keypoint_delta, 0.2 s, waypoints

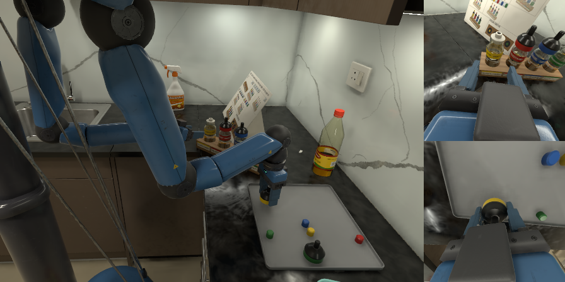R 215 569 671, 3 100 2, 32 1 -95, 53. L -49 499 983, 63 34 70, 74 0 -67, 64. Base. Camera 616, 2 48 88, 100 -5 0

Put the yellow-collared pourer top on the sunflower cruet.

R486457514500499496523498520 L500500500 B500500500
